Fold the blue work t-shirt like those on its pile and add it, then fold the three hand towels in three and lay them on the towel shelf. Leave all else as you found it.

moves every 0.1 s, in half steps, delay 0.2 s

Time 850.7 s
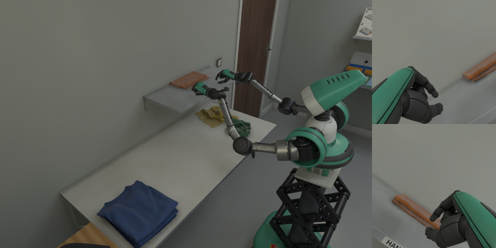C533 R553684683438568539443427536008t515531624i515563625m506544574r490540566l478539559e666717643 L512684637452566557547575453007t515469625i516437625m506457574r490460566l479461560e572715530

R533518485495502494500 L504514478513494489500t500514500i500487500
R535520483495500494500i500503500 L504514474515494489500
R537522485495500492500 L504514474515494489500
R539524485495502492500 L503514472515494487500
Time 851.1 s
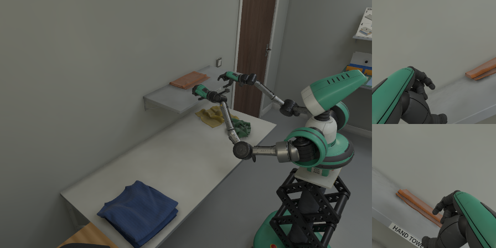C533 R559688680441571538440430538031t515515624i515579625m506544574r490540566l478539559e671721645 L513686632454565561555574461037t515489625i515417626m506457574r490460566l479461560e572720527

R539526485495502492500 L503516472517492486500
R541530484495500492500 L505518469517492484500
R541530484495500490500 L505520467519492484500
R541532484493502491500 L505518465519492484500
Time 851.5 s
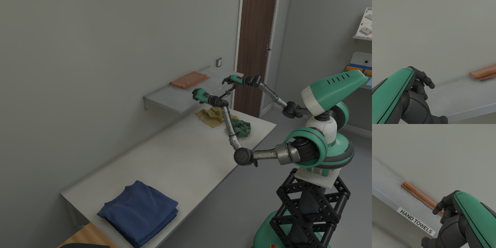C533 R568694677445575536437434541032t515514624i515579626m506544574r490540566l478539559e676726646 L514690627457561566563573473040t515491625i515416626m506457574r490460566l479461560e573727524

R541534486493502491500 L505520465519492484500
R541536488493502491500 L505520465521492484500
R541538490495502490500 L505520465521492484500
R539540492493502491500e537512507 L507520465520492482500e518534480
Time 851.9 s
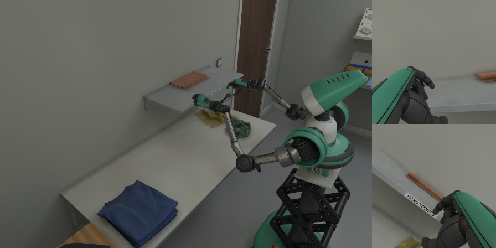C533 R576701674450580533434440544032t515514624i515579626m506544574r490540566l478539559e683730647 L515694620460557572572568487040t515491625i515416626m506457574r490460566l479461560e576735520

R537542493491502489500 L507520463520490482500
R536542495491502487500 L507522463520490482500
R536544495491502487500 L505522463520492482500
R536546495491504487500 L505522463520492482500
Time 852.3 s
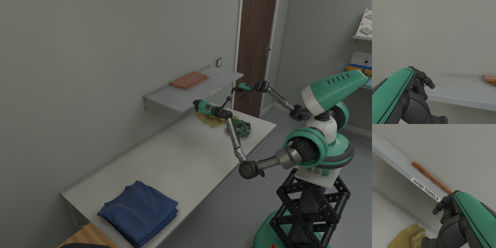C533 R586711672457586529430448549032t515514624i515579626m506544574r490540566l478539559e692734648 L516698611462549579582558503040t515491625i515416626m506457574r490460566l479461560e582745515

R536546497489504487500 L507522463520492482500
R534544499489504485500 L507522465521490484500
R534546499491502485500 L505520465521490484500
R532548499491502487500 L505520465521492484500
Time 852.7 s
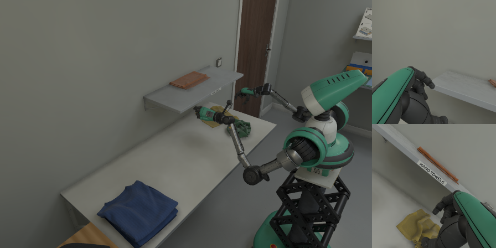C533 R593721671467591524427459554032t515514624i515579626m506544574r490540566l478539559e698737648 L517703604463541583588545516040t515491625i515416626m506457574r490460566l479461560e588753513

R532550501491504487500 L505520465519492484500
R530546501491504489500 L507520467519492484500e527524492
R528546502491502489500 L507518469519492484500
R526546504491502489500 L505518469519492484500
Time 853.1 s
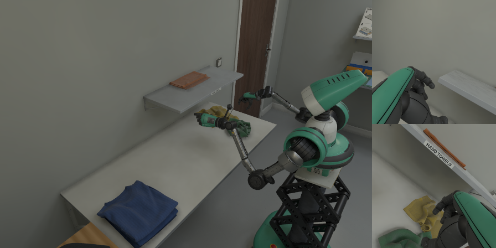C533 R599730671475595519425468558032t515514624i515579626m506544574r490540566l478539559e702738648 L518706598463534586591534526040t515491625i515416626m506457574r490460566l479461560e593757512

R527544506491504489500 L505518471517494484500
R524544504493504489500 L506516473515494487500
R522542504493502489500 L504516474515494487500
R518540504493502491500 L504516476515494489500e523512492
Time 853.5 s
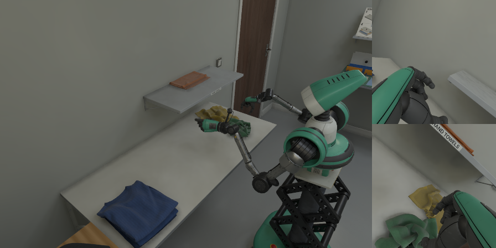C533 R605740672482598513424478561032t515514624i515579626m506544574r490540566l478539559e707740647 L520710591462527588592519534040t515491625i515416626m506457574r490460566l479461560e600762510

R517538507493502493500 L504514476513494489500e517510484
R514534505495502492500 L504510478513494491500e510506481
R514532505495502492500 L502512482511494491500e509506483
R512528505495502492500 L503510484509496491500e509506489
